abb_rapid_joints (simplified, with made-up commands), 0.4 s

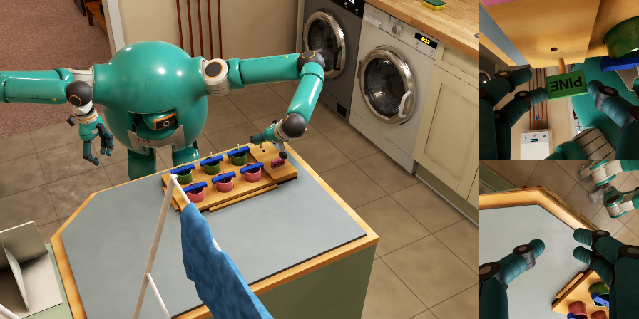R joints 139 79 -83 126 121 -87 -74, 379 -154 149, -6 6 -100, -86 50 9, 31, tips 0 -25 146, 12 24 147, -12 23 147. L joints 94 104 -68 107 -43 112 -49, 301 371 101, -69 -25 -68, 22 -97 13, 52, tips 0 40 146, 12 -37 146, -12 -20 146. Torso joints 340. Base. Camera 1677 145 1120, -78 8 -62, 12 99 -2
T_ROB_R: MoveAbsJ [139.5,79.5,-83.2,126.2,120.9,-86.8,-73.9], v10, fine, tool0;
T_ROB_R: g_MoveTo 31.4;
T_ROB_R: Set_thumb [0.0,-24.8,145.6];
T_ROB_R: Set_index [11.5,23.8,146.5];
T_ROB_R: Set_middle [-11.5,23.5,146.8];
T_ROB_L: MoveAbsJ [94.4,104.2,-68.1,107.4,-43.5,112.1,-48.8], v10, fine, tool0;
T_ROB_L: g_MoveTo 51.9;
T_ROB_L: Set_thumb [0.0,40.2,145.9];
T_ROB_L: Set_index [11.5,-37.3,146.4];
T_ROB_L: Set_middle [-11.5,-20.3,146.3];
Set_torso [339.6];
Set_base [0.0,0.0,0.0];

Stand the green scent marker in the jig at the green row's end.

T_ROB_R: MoveAbsJ [139.5,79.5,-83.2,126.2,120.9,-86.8,-74.0], v10, fine, tool0;
T_ROB_R: g_MoveTo 32.0;
T_ROB_R: Set_thumb [0.0,-25.4,145.8];
T_ROB_R: Set_index [11.5,24.0,146.5];
T_ROB_R: Set_middle [-11.5,23.7,146.7];
T_ROB_L: MoveAbsJ [91.9,107.5,-69.1,105.6,-42.1,109.0,-55.6], v40, fine, tool0;
T_ROB_L: g_MoveTo 36.5;
T_ROB_L: Set_thumb [0.0,37.2,145.7];
T_ROB_L: Set_index [11.5,-36.6,146.4];
T_ROB_L: Set_middle [-11.5,-14.4,144.8];
Set_base [0.0,-0.1,0.0];
